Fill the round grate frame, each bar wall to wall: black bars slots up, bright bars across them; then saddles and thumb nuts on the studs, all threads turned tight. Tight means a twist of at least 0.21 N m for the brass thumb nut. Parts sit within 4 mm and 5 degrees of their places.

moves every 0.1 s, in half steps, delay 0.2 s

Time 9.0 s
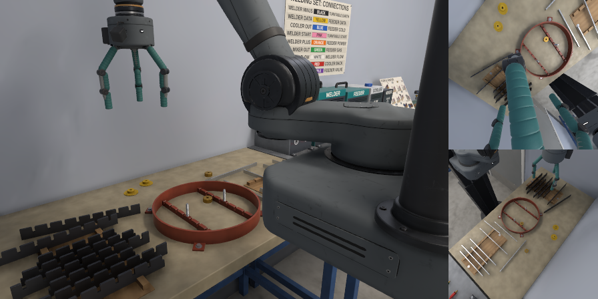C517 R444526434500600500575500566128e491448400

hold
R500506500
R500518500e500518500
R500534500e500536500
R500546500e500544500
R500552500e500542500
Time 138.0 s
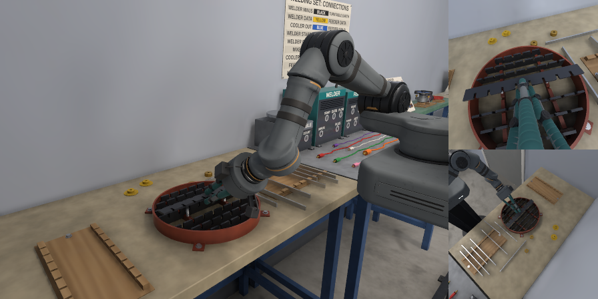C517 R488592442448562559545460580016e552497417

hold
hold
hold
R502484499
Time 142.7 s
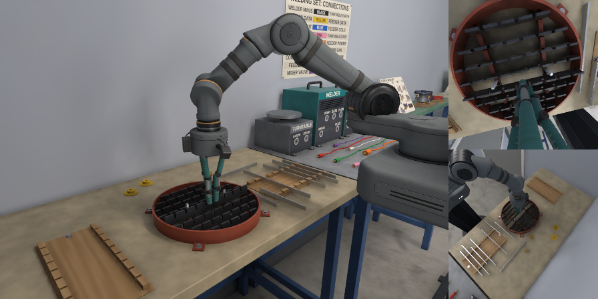C517 R487593442501600500532500595011e535486445

R500508500
R500508500
R500508500
R500508500
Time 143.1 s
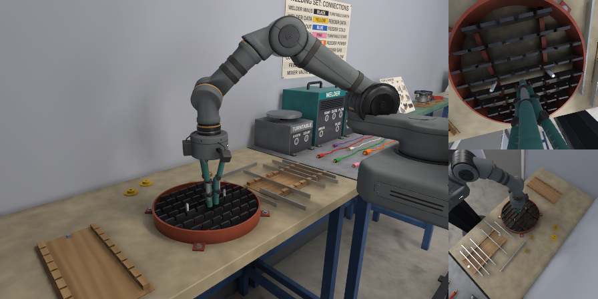C517 R487595442501600500532500595011e535487445

hold
hold
R500498500500500500500
hold
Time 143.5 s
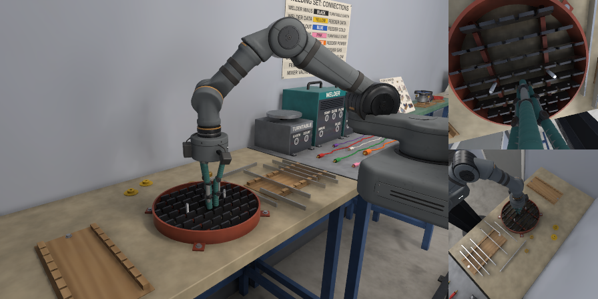C517 R487597442500600500532500595011e534488445

hold
hold
R500500500500500500515
hold
hold
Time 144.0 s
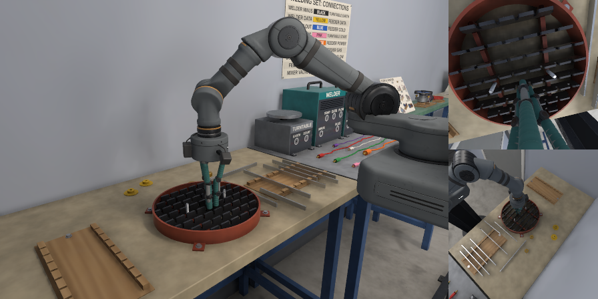C517 R487597442500600500532500595011e534488445

hold
hold
hold
hold
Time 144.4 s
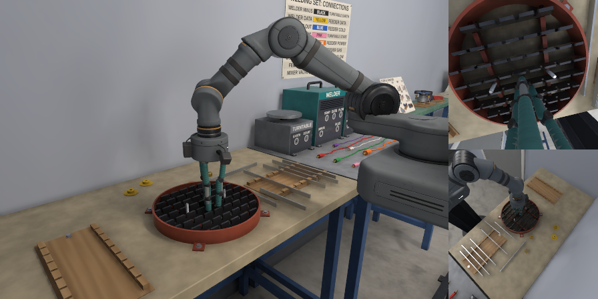C517 R487597442500600500532500595026e534488445

hold
R500480500
R505460502500502500503
R518454505500510500500
R532458512500522500500
R547472520500540500500
